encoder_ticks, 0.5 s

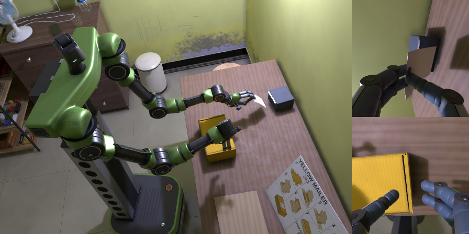R joints -24 32 77 41 -100 108, 578 82 917, 0 0 -100, 29 -96 0, 34, tips 0 -26 145, 12 25 147, -12 25 146. L joints 17 13 84 -3 -60 6, 717 433 885, 90 37 -23, -21 -10 -97, 0, tips 0 1 141, 12 -7 147, -12 -8 147. Torso joints 618. Base. Camera 689 -866 2339, -21 61 -77, 98 14 -16
1771,2414,2929,2510,908,3278,34,0,-26,145,12,25,147,-12,25,146,2241,2201,2998,2016,1361,2119,0,0,1,141,12,-7,147,-12,-8,147,618,0,0,2048

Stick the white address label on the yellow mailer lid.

1771,2414,2928,2510,908,3278,34,0,-26,145,12,25,146,-12,25,146,2103,2065,3285,2001,1138,2205,0,0,-12,134,12,20,131,-12,16,132,618,0,0,2048
